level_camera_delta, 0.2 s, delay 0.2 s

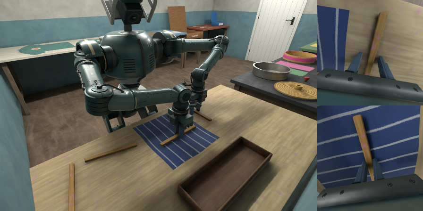R 88 511 581, 1 100 1, 60 0 -80, 16. L 198 513 778, 0 100 0, 79 0 61, 44. Base. Camera 525, 0 52 85, 100 1 0

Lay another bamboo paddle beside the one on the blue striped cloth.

R501500499500500500515 L501499499499499499460 B500500500
